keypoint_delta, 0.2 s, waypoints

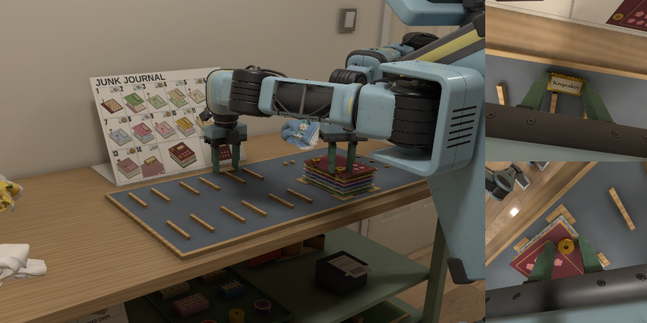R 255 430 1247, 0 100 0, -99 0 -17, 36. L -35 487 1392, 1 100 -2, 84 0 54, 51. Base. Camera 514, 1 32 95, 100 -3 0

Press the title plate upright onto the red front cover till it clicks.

R505483504499500501499500501 L506483499492500495508500505
